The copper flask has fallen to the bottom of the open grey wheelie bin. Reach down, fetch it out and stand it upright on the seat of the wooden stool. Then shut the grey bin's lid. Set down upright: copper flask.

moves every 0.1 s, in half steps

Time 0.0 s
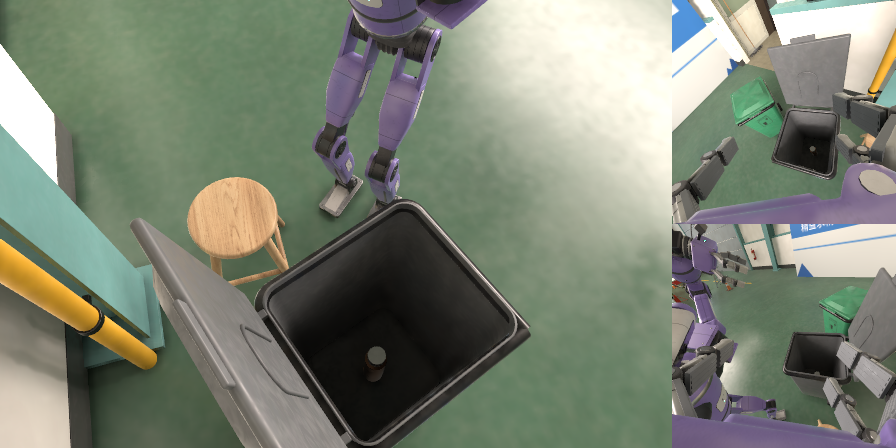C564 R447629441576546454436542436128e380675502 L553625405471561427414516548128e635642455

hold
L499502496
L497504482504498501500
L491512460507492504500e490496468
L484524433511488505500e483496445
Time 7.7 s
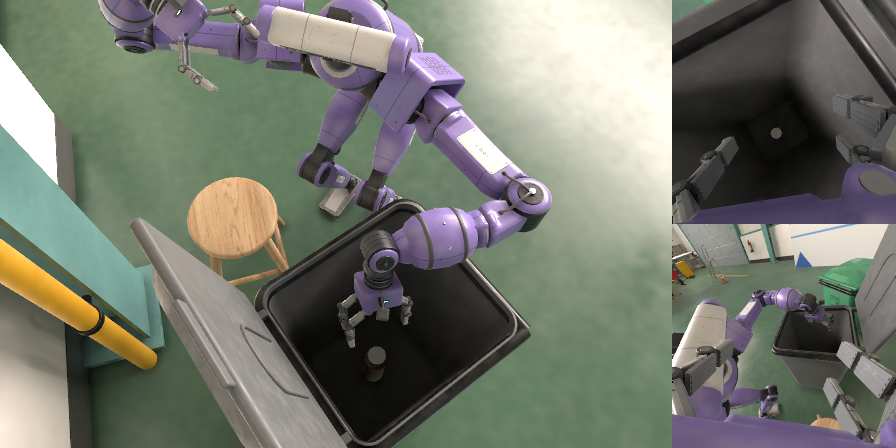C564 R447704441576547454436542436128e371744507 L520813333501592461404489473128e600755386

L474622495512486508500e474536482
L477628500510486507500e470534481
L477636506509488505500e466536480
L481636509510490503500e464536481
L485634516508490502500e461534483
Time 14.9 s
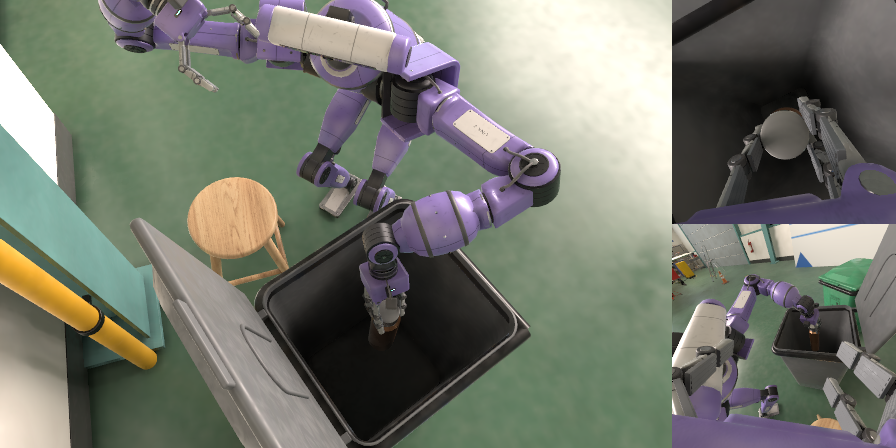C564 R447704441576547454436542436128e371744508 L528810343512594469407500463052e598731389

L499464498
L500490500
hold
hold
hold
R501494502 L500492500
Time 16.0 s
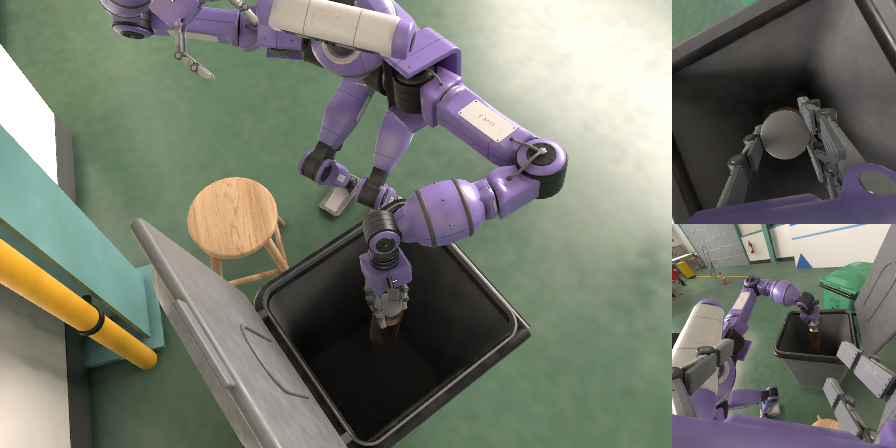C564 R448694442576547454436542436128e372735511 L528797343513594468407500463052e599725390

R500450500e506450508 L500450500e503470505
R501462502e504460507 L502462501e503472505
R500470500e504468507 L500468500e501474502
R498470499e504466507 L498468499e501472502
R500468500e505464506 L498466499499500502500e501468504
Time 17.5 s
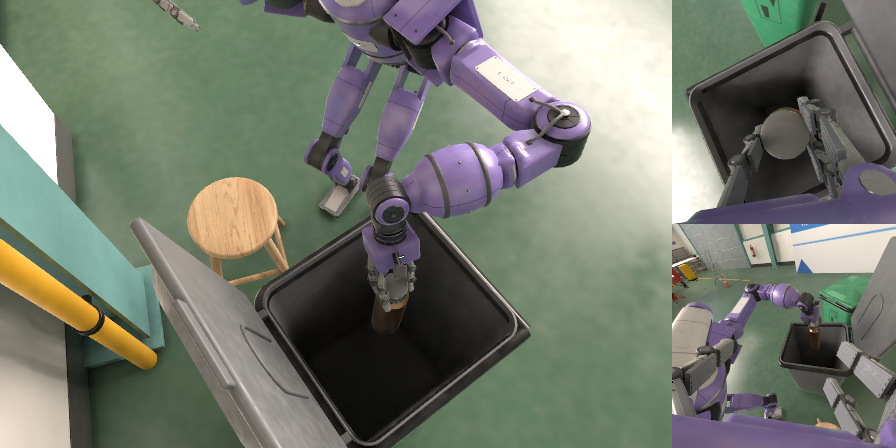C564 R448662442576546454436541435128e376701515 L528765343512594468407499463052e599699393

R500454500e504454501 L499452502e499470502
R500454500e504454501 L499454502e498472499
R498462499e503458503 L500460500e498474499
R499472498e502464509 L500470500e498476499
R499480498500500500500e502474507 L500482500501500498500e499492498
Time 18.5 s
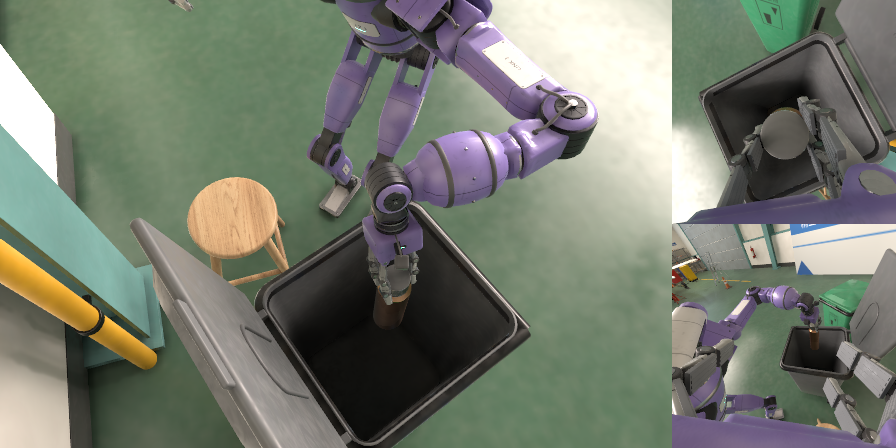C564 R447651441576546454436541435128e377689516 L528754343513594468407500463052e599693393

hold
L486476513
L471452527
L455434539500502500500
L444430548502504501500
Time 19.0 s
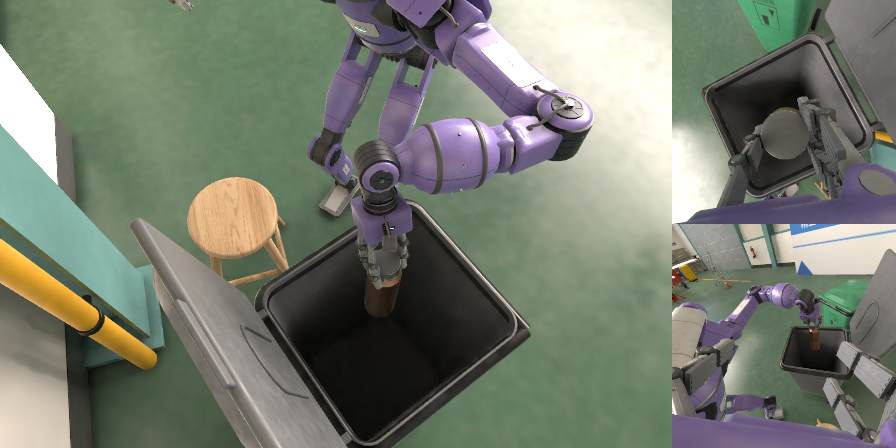C564 R447651441576546454436541435128e377689516 L521744350512594468407500464052e596692391

R500500500 L433440558500510500500
L427456564500518500500
L422474569502524501500
L419488570502528501500e443502475
L419494572500530500500e438486478
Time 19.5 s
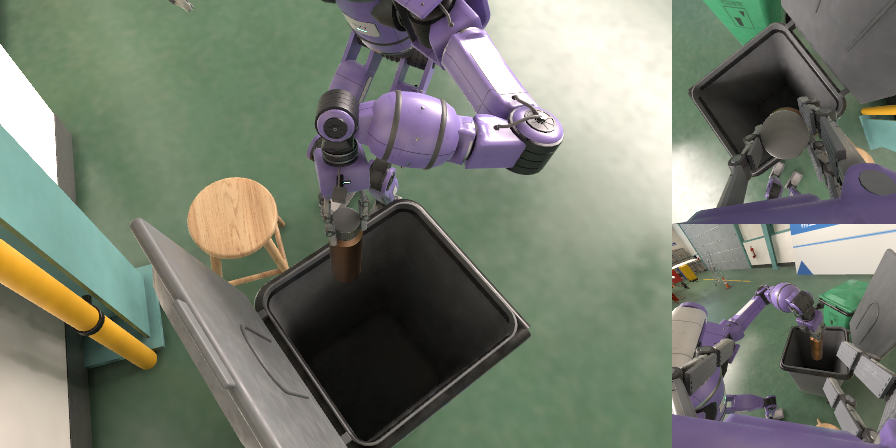C564 R447651441576546454436541435128e377689516 L503736366507594466402500481052e582692384

L419494572500530500500e435486479
L419494572502530501500e428486481
L419496572502532501500e427478485
L419496572501532502500e424484489
L419500572501532502500
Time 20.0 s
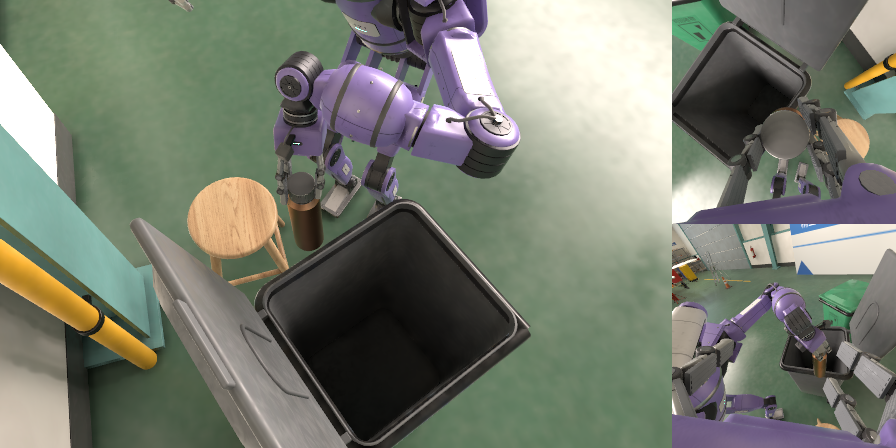C564 R447651441576546454436541435128e377688516 L480735386497594466401500511052e561688380

L421510571500532500500
L422520567500534500500
L427536564502534501500
L432548562502534501500
L436556556499536502500e438534505
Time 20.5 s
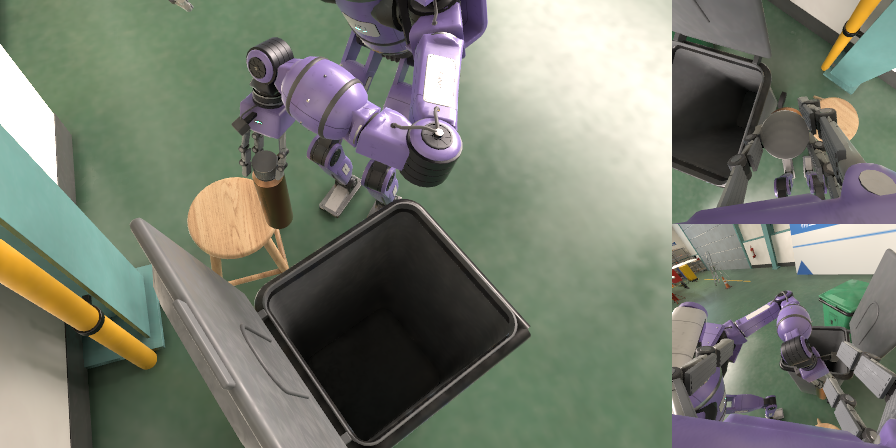C564 R447651441576546454436541435128e377689516 L458744407486594469411501545052e539694379

L439562553499536502500e446534507
L441566554501534502500e450540508
L443566554502534501500e449542512
L443568552500536500500e450544515
L441566552499536502500e451542517
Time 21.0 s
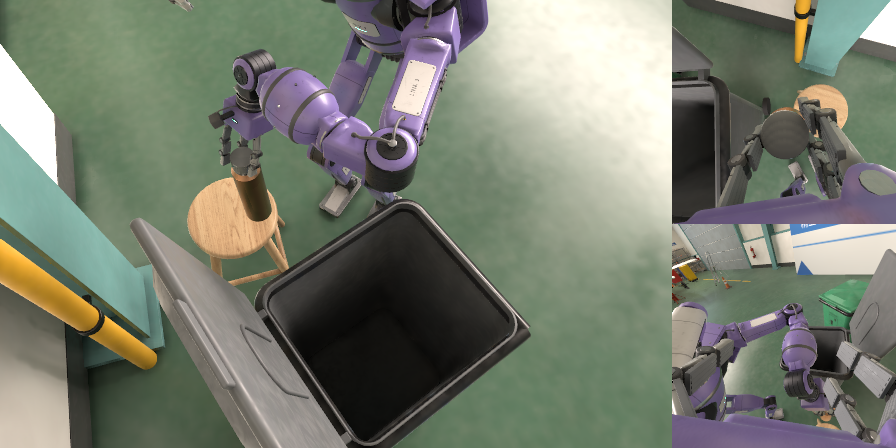C564 R447651441576546454436541435128e377688516 L441763422476594476431501572052e523704382

L441568552502534501500e453542520
L441566552502534501500e454540522
L441566552501536502500e455540525
L443566552501536502500e457540527
L444566550499534502500e456538529
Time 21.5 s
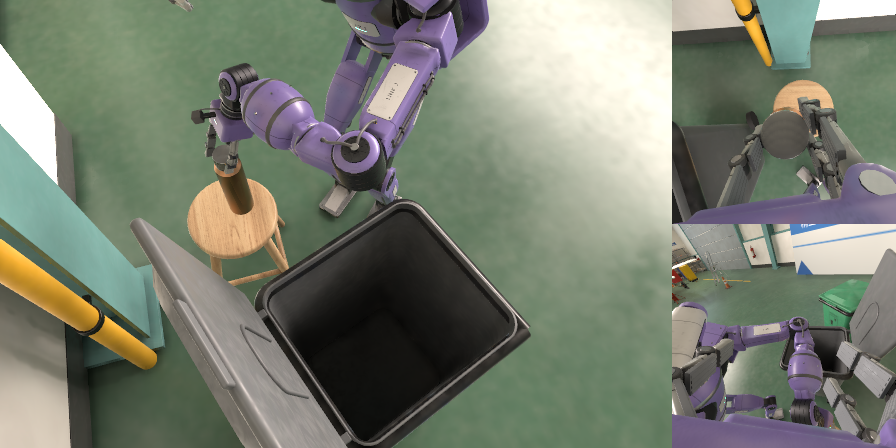C564 R447651441576546454436541435128e377688516 L425782436470594485458500591052e509716389

L446568549500532500500e458538531
L452572542502528501500e464540531
L458574536501524502500e473542530
L470580525499518502500e482544528
L480580517499514502500e488544526
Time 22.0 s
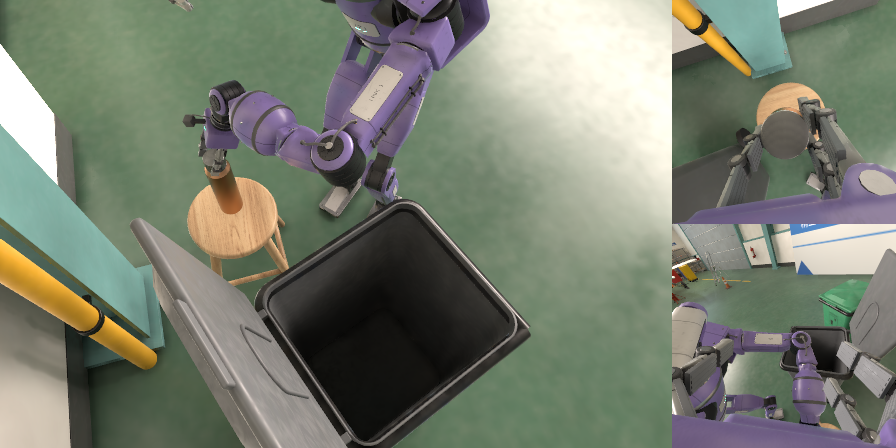C564 R447651441576546454436541435128e377688516 L414803447467594492480501598052e499727399

L489580509502508501500e496544520
L495574503502504501500
L500554500
L501530498
L502516499
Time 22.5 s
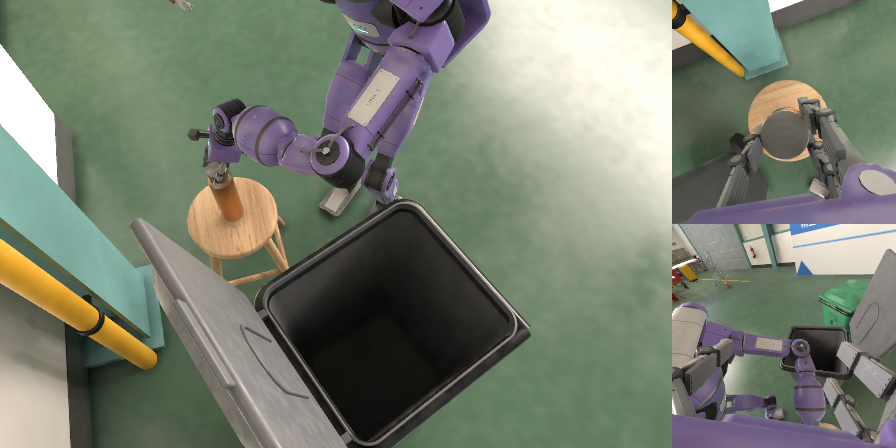C564 R447651441576546454436541435128e376689516 L413817448467594494483500599052e499736403

L501510498
L501504498
hold
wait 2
L500504500500500500525
hold
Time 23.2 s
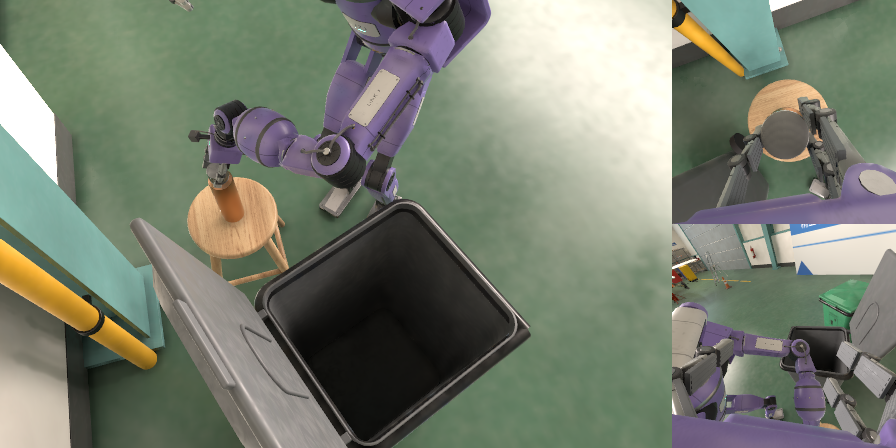C564 R448651441576546454436541435128e377689516 L413818448466594494483500599052e499737403

hold
hold
hold
hold
L500486500500500500508
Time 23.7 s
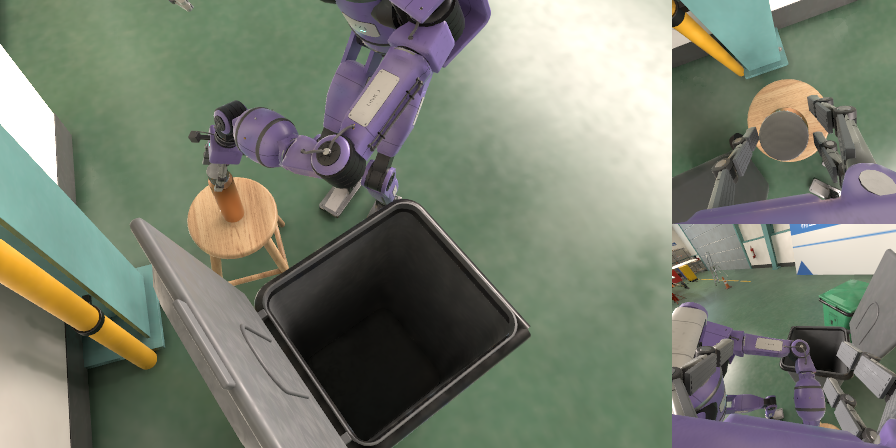C564 R447651441576546454436541435128e377689516 L413819448467594494483500599077e499737403

L500462500
L502436494500498500512
L508418488500496500500
L517412471503490505505e523450465
L529420450506482508500
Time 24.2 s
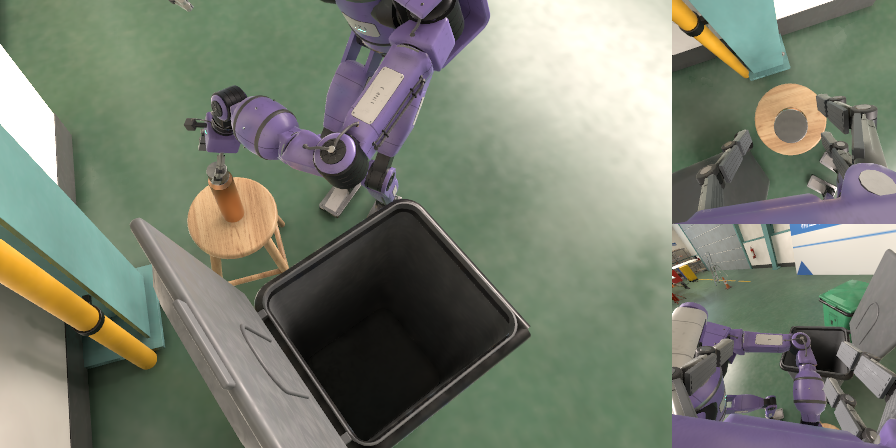C564 R447651441576546454436541435128e377689516 L415801445465593494479499598098e502728397

R501500498502500501500 L538428434508476509500
L543430429510474509500
L544430427509474511504
L541430429507476510500e578462462
L541432429508476509500
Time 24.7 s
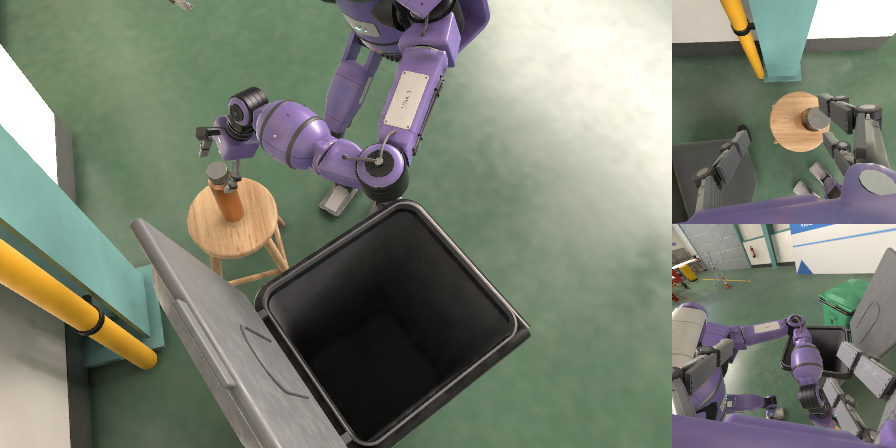C564 R447651441576547455436542436128e377688516 L426781426457590492458488590102e522719384

L541430429508474509500
R500500500 L541430429507474510503
L541430429507474510500
L541432429510476509500e576462489
L541432429510476509500e579458492
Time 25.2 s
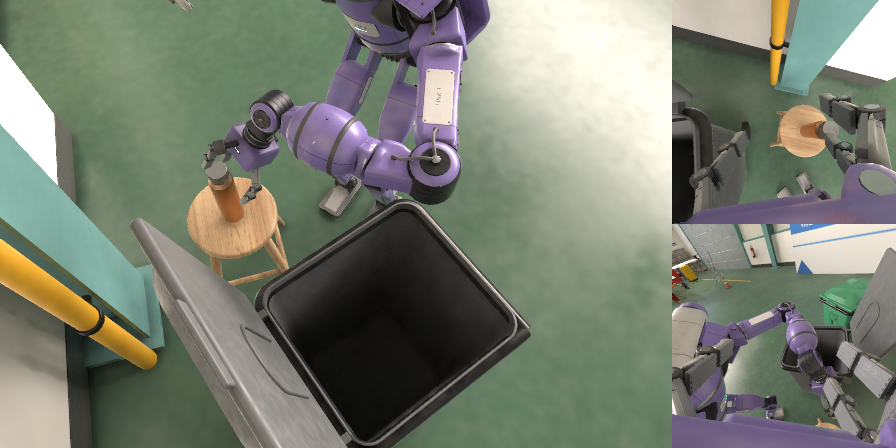C564 R447651441576547455436542436128e377688516 L437761406451587489439476576105e545709379

L541430429507474510504
L541430431507474510500
L541430431507476510500
L541430429507476510500
L541430429508474509503
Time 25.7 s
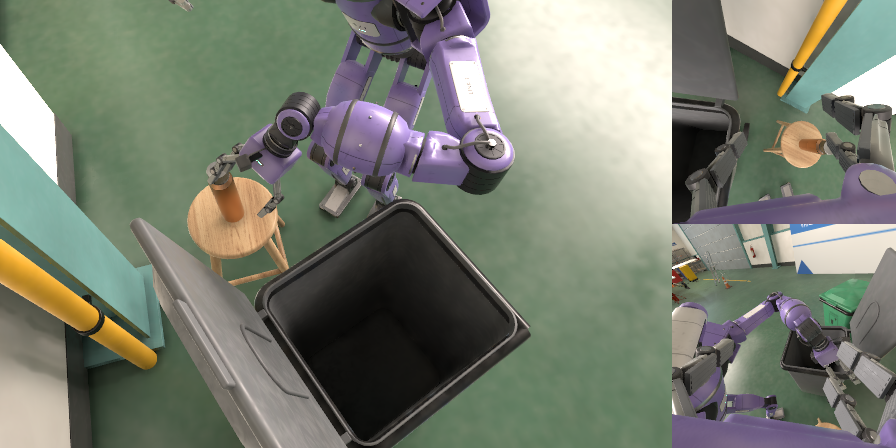C564 R447651441576547455436542436128e377688516 L449742386446582483427463557109e564700379

L541430429508474509500e555464512
L541430429507476510500e552462515
L543430429509476511500
L543430429509474511504
L541432429507474510500
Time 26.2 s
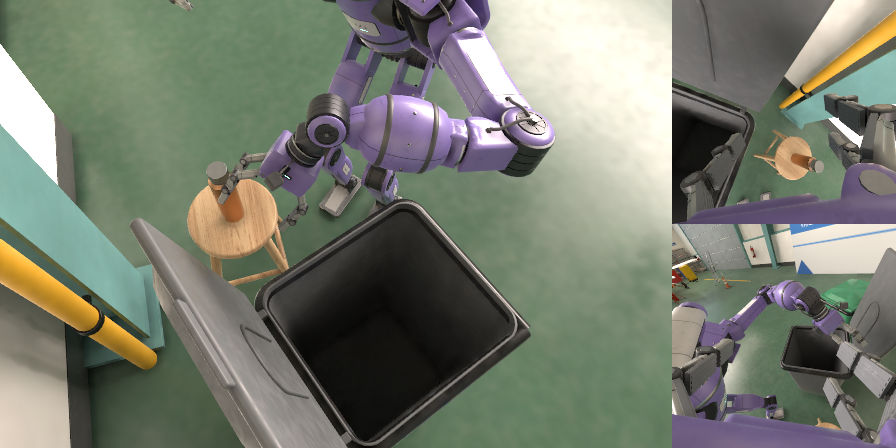C564 R447651441576547454436542436128e377688516 L461722367443578477420451534116e579691383

L541430429507474510500
L541430429507474510500
L541430429507476510503
L540430428507474510500
L534430426507474510500
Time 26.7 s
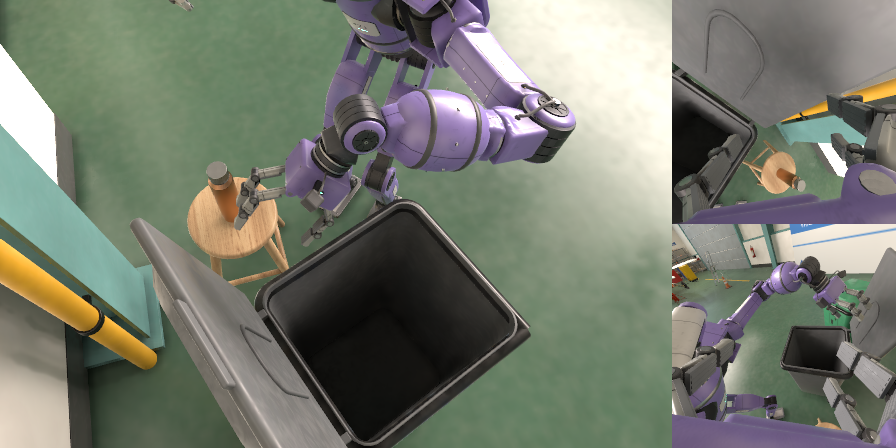C564 R447651441576547455436542436128e377688516 L472703347441575469420441510119e585686386

L530432423507474510500
L525434422507472510503
L517434420509470511500e471476494
L507436417509470513500
L498440414507470512500
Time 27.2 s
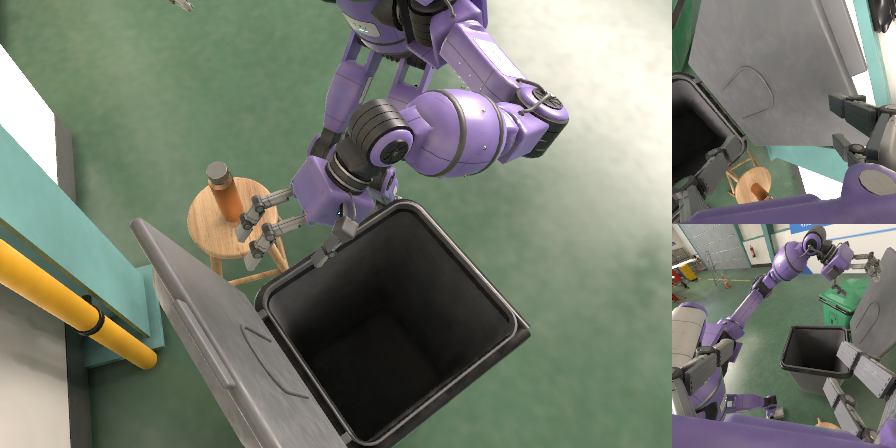C564 R448651441576547455436542436128e377688516 L478686327443572461426434486122e578680385

L483448414507470512500
L469454414507470510500
L460466424505474510503
L457478440504480507500
L467488461501486504500
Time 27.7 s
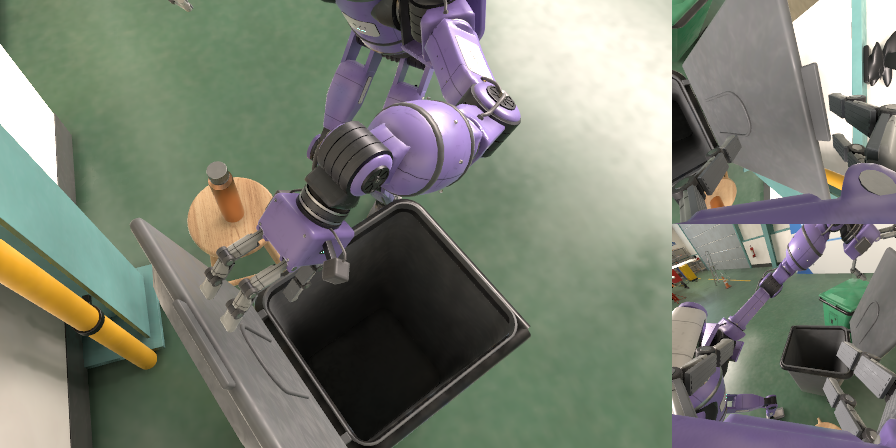C564 R447651441576547455436542436128e377688516 L471674305446570453440429463122e555674382

L484496485
L497500497498498501500
hold
hold
hold
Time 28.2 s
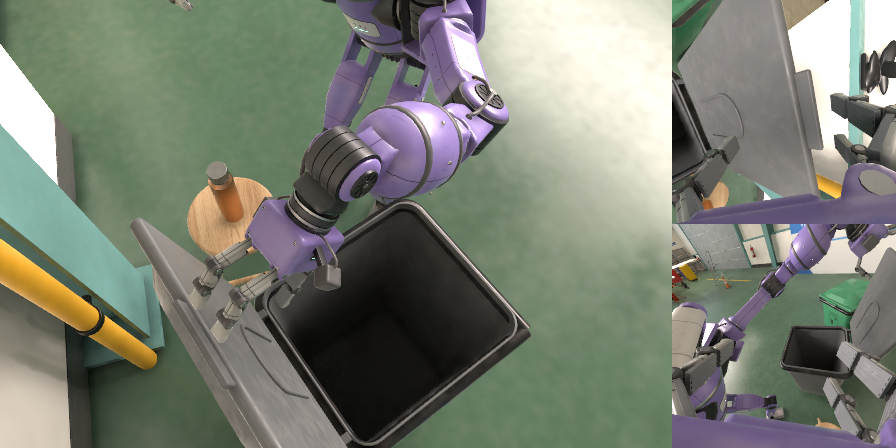C564 R447651441576547455436542436128e377688516 L468673301447570451443428460125e552673382

L498500499
hold
hold
hold
L480528482
L462554464
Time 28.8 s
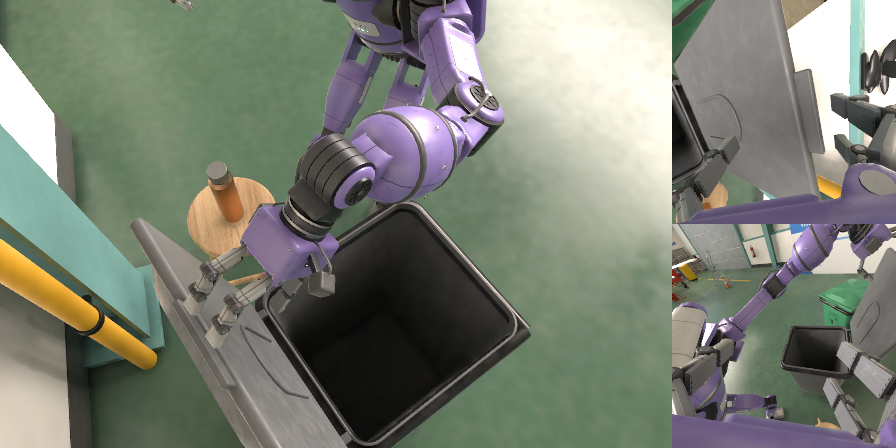C564 R448651441576547454436542436128e377688516 L465676299447570451442429460125e551674382

L460562459
L473548469502500501500
L507522498504502501500
L542496529506506500485
L569482549509508498500
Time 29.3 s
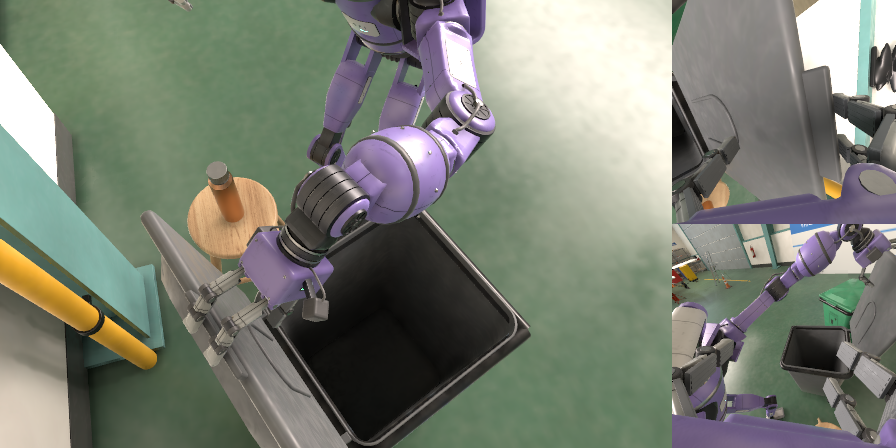C564 R447651441576547455436542436128e377688516 L466683298445571456441430459125e548678381

L581474559513510499469
L584468562515510498500
L586468564517512499460
L586470564519514499461
L587472560520514497471
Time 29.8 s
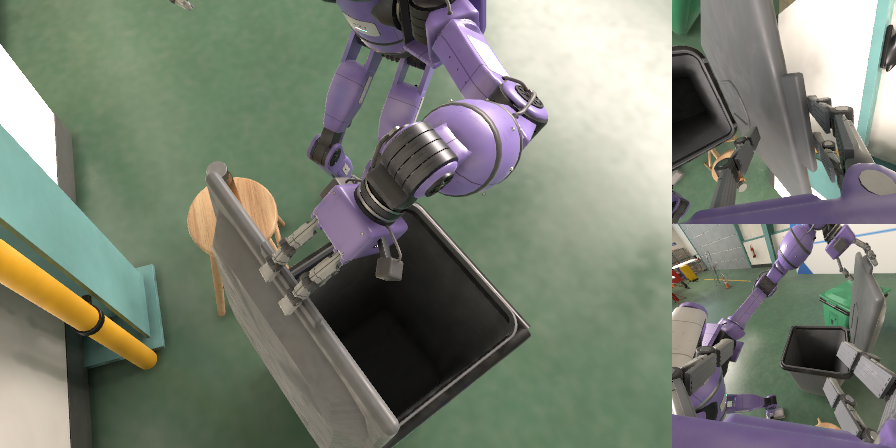C564 R447651441576547455436542436128e377688516 L489674315442576472437436456068e569676383

L588482563521512500500
L589496565520512502500
L589514565518512501500
L588524563516512501500
L586534562516510501500
